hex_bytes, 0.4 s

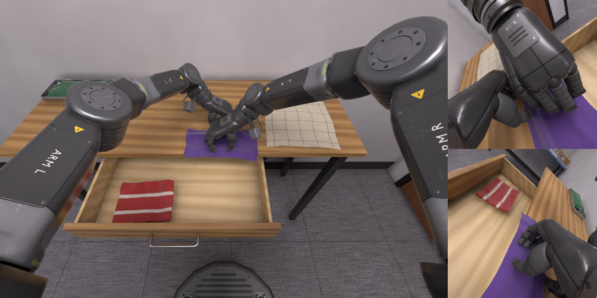R -8 537 417, -1 100 -1, -100 -1 0, 32, tips 15 23 124, 21 70 125, 4 71 125, -12 71 122, -27 73 110. L -7 534 502, 2 100 -5, -100 2 0, 32, tips 15 -24 124, 21 -70 125, 4 -70 125, -12 -71 122, -28 -72 110. Base. Head 0 50. Camera 1378, 0 79 61, 100 0 0

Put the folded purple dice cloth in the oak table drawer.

7FF800842800800800A9B8008008008008008008008008008008008008008008008017FF850800800800AAB800800800800800800800800800800800800800800800800800800800800
